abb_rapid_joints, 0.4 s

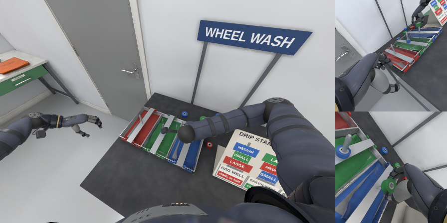R joints 71 37 -108 122 30 -100 112, 424 -175 125, -7 -18 -98, 92 -39 1, 39, tips 15 18 124, 24 71 126, 6 72 125, -10 42 56, -22 42 51. L joints 42 64 -55 75 130 -64 -70, 504 342 167, -10 -34 -93, -50 83 -25, 60, tips 15 -9 124, 21 -84 125, 4 -84 125, -13 -84 122, -27 -86 109. Torso joints 848. Base. Head -8 50. Camera 126 -11 715, 64 -9 -77, -14 -99 0
T_ROB_R: MoveAbsJ [70.9,37.2,-108.4,122.3,30.4,-99.7,112.5], vmax, fine, tool0;
T_ROB_R: g_MoveTo 38.7;
T_ROB_R: Set_thumb [14.7,18.1,124.4];
T_ROB_R: Set_index [23.7,71.4,125.6];
T_ROB_R: Set_middle [6.2,72.2,125.2];
T_ROB_R: Set_ring [-9.7,42.5,56.0];
T_ROB_R: Set_little [-22.0,41.8,50.8];
T_ROB_L: MoveAbsJ [42.0,64.4,-54.8,74.8,129.7,-64.0,-69.6], vmax, fine, tool0;
T_ROB_L: g_MoveTo 60.1;
T_ROB_L: Set_thumb [14.6,-9.0,124.0];
T_ROB_L: Set_index [21.3,-84.2,125.0];
T_ROB_L: Set_middle [4.3,-84.0,125.2];
T_ROB_L: Set_ring [-12.7,-84.5,121.7];
T_ROB_L: Set_little [-27.1,-86.4,108.7];
Set_torso [847.7];
Set_base [0.0,0.0,0.0];
Set_head [-7.9,50.0];

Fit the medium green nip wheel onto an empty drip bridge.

T_ROB_R: MoveAbsJ [69.7,36.8,-108.9,121.0,29.1,-98.8,112.7], vmax, fine, tool0;
T_ROB_R: g_MoveTo 24.3;
T_ROB_R: Set_thumb [16.0,31.1,121.9];
T_ROB_R: Set_index [22.9,64.4,124.3];
T_ROB_R: Set_middle [6.1,65.0,123.2];
T_ROB_R: Set_ring [-9.8,42.3,56.2];
T_ROB_R: Set_little [-21.7,41.9,50.7];
T_ROB_L: g_MoveTo 59.6;
T_ROB_L: Set_thumb [14.6,-9.1,124.0];
T_ROB_L: Set_index [21.3,-84.3,124.9];
T_ROB_L: Set_middle [4.4,-84.1,125.2];
T_ROB_L: Set_ring [-12.6,-83.8,121.7];
T_ROB_L: Set_little [-27.1,-85.6,109.3];
Set_base [0.2,0.0,0.0];
